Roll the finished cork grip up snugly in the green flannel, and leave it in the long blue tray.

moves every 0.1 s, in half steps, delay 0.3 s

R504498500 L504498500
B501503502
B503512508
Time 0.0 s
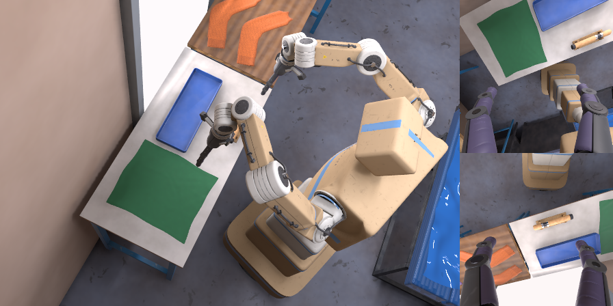C566 R598858473500600500430500429126t500426646i500574647e654785457 L539838393500600500571500571126t500575646i500426647e566766343

B505524517
R499498493 B507536525
B510547532
B511556538
B512561542
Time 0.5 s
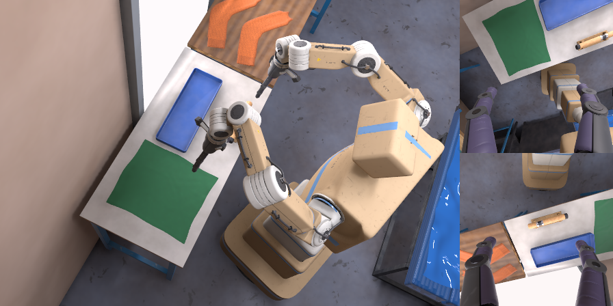C566 R587858466500600500433500426126t500426646i500574647e643785450 L532838383500600500567500574126t500575646i500426647e560767334

L505496498 B513565544
B513567545
B512566545
B512562542
B511556538
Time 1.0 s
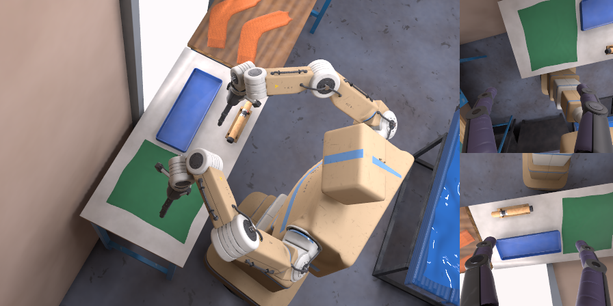C566 R544858430500600500446500416126t500426646i500574647e606785428 L503838339500600500555500584126t500575646i500426647e541766300

B509546532
B507534524
B505523515
hold
hold
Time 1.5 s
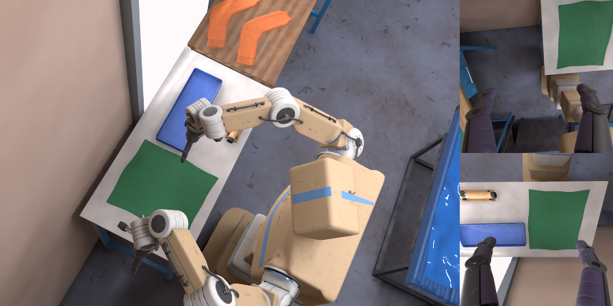C566 R519858401500600500456501410126t500426646i500574647e579784405 L489838306500600500544500590126t500575646i500426647e531766270

hold
hold
hold
hold
hold
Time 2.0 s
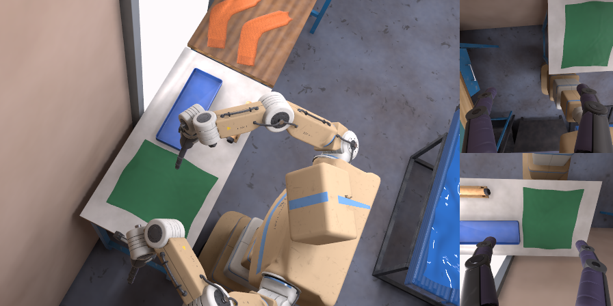C566 R518858400500600500456500410126t500426646i500574647e577785402 L489838306500600500544500590126t500575646i500426647e529766267

hold
hold
hold
hold
R504502500 L504502500
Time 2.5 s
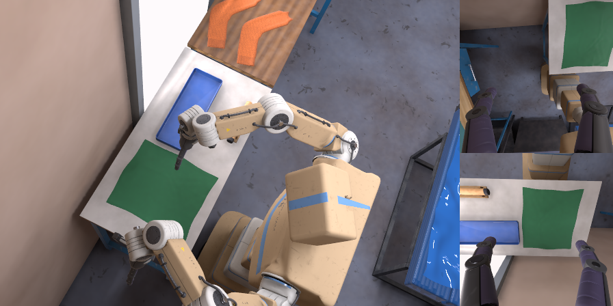C566 R518858400500600500456500410126t500426646i500574647e577785402 L488838305500600500544500590126t500575646i500426647e529766267

R506512501e493522495 L504510502e495518507
R506526502e493540495 L504524502e492534508
R506540502e491554496 L504540502e491548507
R504550502e491558501 L504550500e487554501
R506554501e490558502 L504554500e485556500
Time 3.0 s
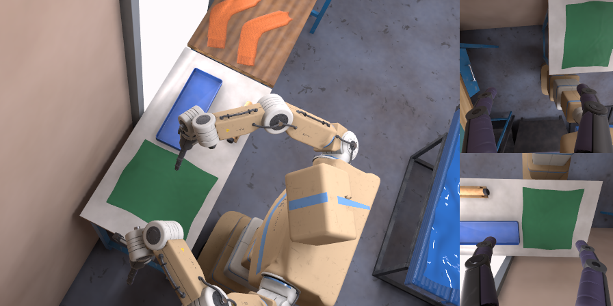C566 R518861400500600500456500410126t500426646i500574647e576788402 L488841305500600500544500590126t500575646i500426647e529770266

R506548501e494554499 L504546500e488552502
R506542501e494550498 L506540502e493548506
R506540501e495550496 L504540502e492548508
R506538501e495548496 L504538502e492548508
R504542500e494552498 L504542500e491550505
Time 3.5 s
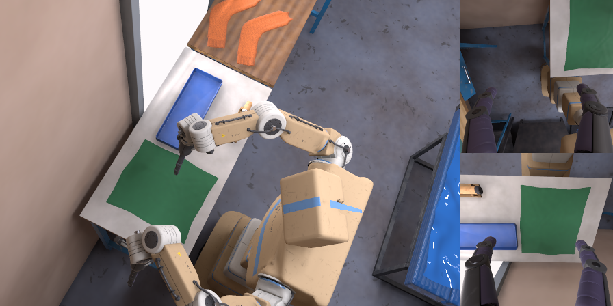C566 R518874400500600500456500410126t500426646i500574647e575801403 L488854305500600500544500590126t500575646i500426647e527783265

R504542500e494552498 L504542500e493548506
R506544501e494552498 L504542500e495546507
R506542502e494552498 L504538502e497546507
R506536501e493550495 L504534502e499544508
R506522501e495540491 L504522500e502534510
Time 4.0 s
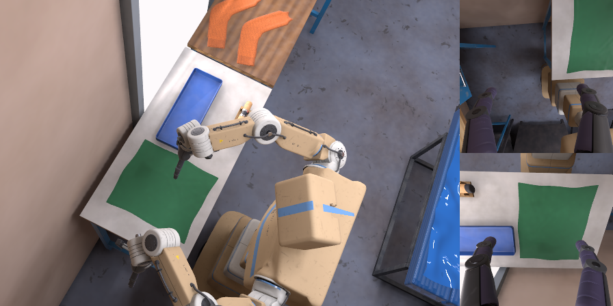C566 R518885400500600500456500410126t500426646i500574647e574813404 L488866305500600500544500590126t500575646i500426647e526795265

Re497524492
hold
hold
R506502501
L504500502
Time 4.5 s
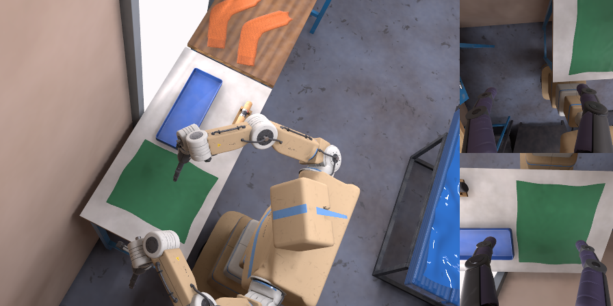C566 R518890400500600500456500410126t500426646i500574647e574820403 L488870305500600500544500590126t500575646i500426647e526801265

R509502504500498500500t500505500i500494500 L502502505t500495500i500506500
R523506518498488504500t500512500i500488500 L497510518502500505500t500488500i500512500
R536510537498474510500t500511500i500489500e534480604 L487524536507500509500t500488500i500512500e489508504
R554512562497458516500t500509499i500490499e564474640 L479540560513498516500t500490500i500511500e481518505
R572516576498446521500t500507500i500489500e590478650 L471554579515498522500t500493500i500511500e467534510
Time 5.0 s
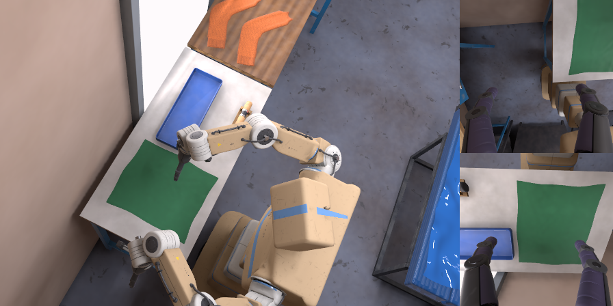C566 R519891401500600500459500409119t500432647i500567647e575820408 L487872306499600501544500590119t500569646i500433647e525802266

R580520582495440522500t500506500i500489500e605496645 L466560585518498523500t500495500i500511500e459546515
R583522581495438522500t500506500i500488500e609518631 L463562586520498524500t500495500i500511500
R578520581495438522500t500506500i500489500 L462562584519496526500t500494500i500511500
R578520581495438522500t500507500i500489500 L464562585519498526500t500493500i500511500
R578520583496438520500t500508500i500488500 L464562585519498526500t500492500i500511500
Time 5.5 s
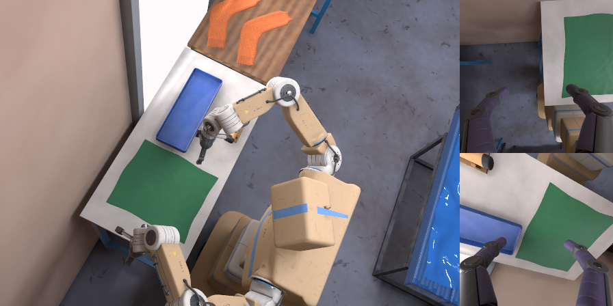C566 R535896419483598493505494400089t500445646i500550647e598817444 L479886325483598512543496590089t500556646i500450647e518809269

R578522583497438523500t500508500i500488500 L463562586519498526500t500492500i500512500
R574522582497440523500t500508500i500495500 L464560585519498526500t500492500i500512500
R574524582498442521500t500508500i500496500 L462562584520498524500t500492500i500505500
R568524575499450517500t500510500 L462560577517498522500t500492500i500505500
R564526569498456514500t500502500i500493499 L464558574514498519500t500488500
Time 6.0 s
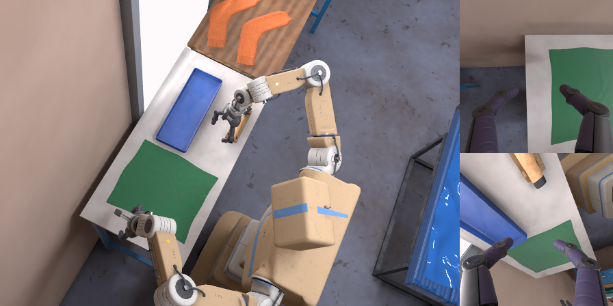C566 R556902443470592475561498421060t500458646i500534647e629829464 L467903350461588527542491590058t500542646i500468647e512821281

R559528565499464513500t500510498i500481495e534540508 L467552573513500516500t500497499i500506499
R558530562500470511500t500503499i500496499e526530505 L468552569512500514500t500490497i500518495
R557532561501472509500t500503500i500506501e514522504 L467550566510500513500t500496499i500505499
R554528558501474509500e504512502 L469548563510498513500t500489498i500510497e510582559
R545524548501478507500i500506501e495510502 L475538553508498512500t500500501i500490502e512576549
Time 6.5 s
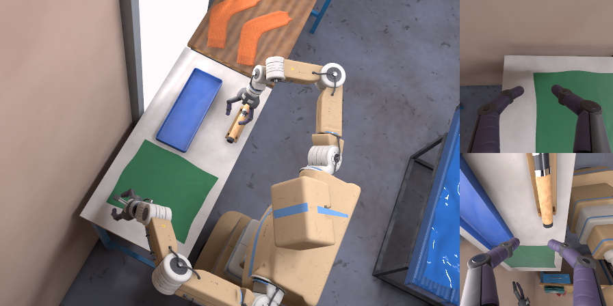C566 R570909459469588464582505444037t500468645i500522644e644840468 L459916368451580534542488590039t500532645i500477646e510836296

R533516534502484505500e488508502 L482528536507500509500i500491502
R517508516501490503500e486506503 L490512518
R507500503 L498504504t500502501
hold
hold
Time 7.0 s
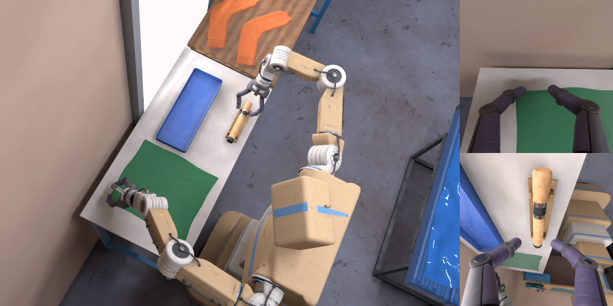C566 R580915470471586458590511458047t500468646i500531646e645843468 L453926380445574538543486589038t500528645i500473646e513851306

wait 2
R502496496 L500496496
R501494494 L501496494
hold
L502496494
hold
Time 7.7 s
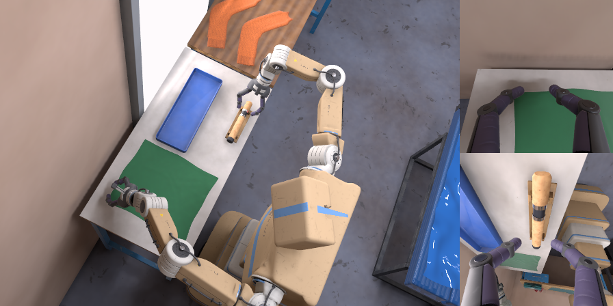C566 R580915470471586458590510459047t500468646i500531646e645843468 L453926380444574538543486589040t500529646i500472647e513851306

hold
R498512490
R494530484
R489548480
R485552478
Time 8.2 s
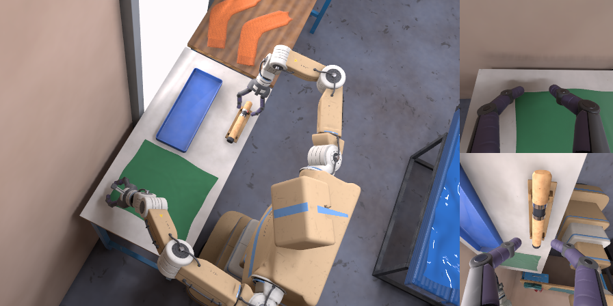C566 R580916470471586458590510459047t500468646i500531646e645844468 L453925380444574538543486589040t500529646i500472647e512850306

R488550482
R491542485
R496530489
R499518493
R501508494
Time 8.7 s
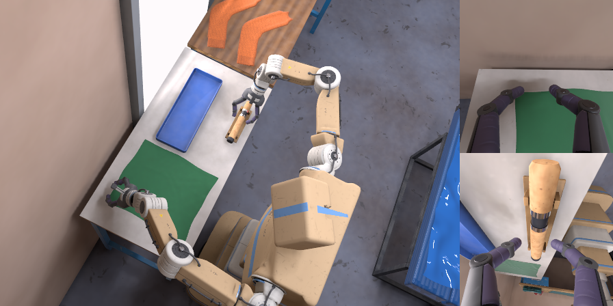C566 R576929466471586458591510459047t500468646i500531646e643848469 L453925380444574538543486589040t500529646i500472647e512850306

hold
hold
hold
hold
R501496498t500505500i500495500
hold
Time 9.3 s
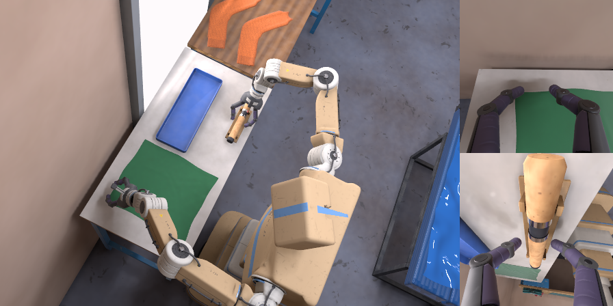C566 R576932465471586458590510459047t500468646i500531646e643849469 L453925380444574538543486589040t500529646i500472647e513850306

Rt500505500
Rt500505500i500496500
Rt500504500i500496500
Rt500505500i500496500
Rt500504500i500496500
Rt500504500i500496500
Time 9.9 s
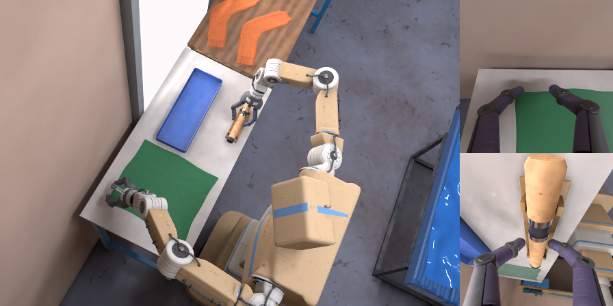C566 R576932465471586458590510459033t500475646i500525646e643849469 L453925380444574538543486589040t500529646i500472647e513850306

Rt500504500i500501500
Rt500503499i500495499
Rt500506497i500488496
Rt500509496i500482494
hold
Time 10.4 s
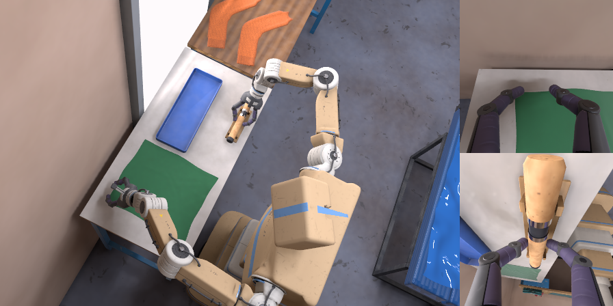C566 R576932465471586458590510459027t500480646i500524647e643849469 L453925380444574538543486589040t500529646i500472647e513850306

Rt500510497
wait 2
R498480495
R493464491
R478454480
R460454466501500503500
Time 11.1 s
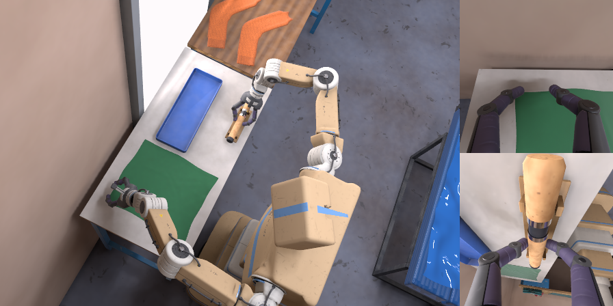C566 R576930465471586458590511459025t500480645i500521646e643849469 L453925380444574538543486589040t500529646i500472647e513850306

R437470449501500503500
R419486435501500503500
R410494427502500505500
R408496426
R411496427502502505500 L503496497
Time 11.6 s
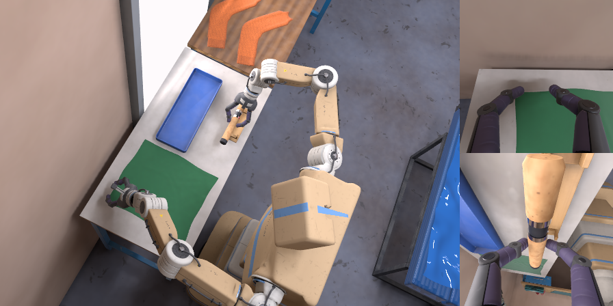C566 R563923455470586459590512459025t500480645i500521646e636846469 L453925380444574538543486589040t500529646i500472647e513850306

R411496429502502505500
R409496428501502507500
R409496428501500507500
R410496427503500508500
R410496427
